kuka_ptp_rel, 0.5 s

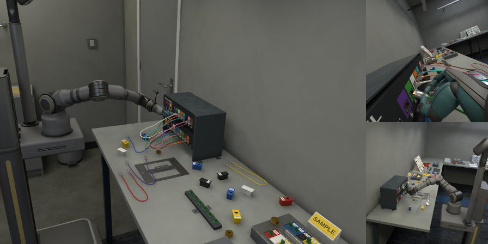R joints 49 69 69 95 40 -91 6, 628 -169 177, 86 -32 -40, -34 -94 4, 2, tips 15 27 91, 15 47 93, 6 38 52. Torso joints 586. Base. Camera -11 -1476 706, 44 82 -36, 89 -45 5

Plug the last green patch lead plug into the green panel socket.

PTP_REL {A1 0.37, A2 -1.56, A3 2.92, A4 -3.27, A5 9.33, A6 2.38, A7 -12.50}
GRIP(0.0)
SET_thumb({thumb_x 0.4, thumb_y 2.1, thumb_z -1.0})
SET_index({index_x 0.3, index_y -2.0, index_z -1.9})
